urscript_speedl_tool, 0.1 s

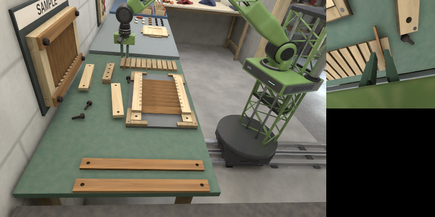R -170 507 1132, 0 100 0, -100 0 -7, 18. Base. Camera 564, 6 60 80, 99 -11 0

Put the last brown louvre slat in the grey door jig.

speedl(in_tool([-0.002, -0.005, 0.110, 0.00, 0.00, 0.00]), a=5)
rq_move(211)
set_base([0.000, 0.000, 0.00])
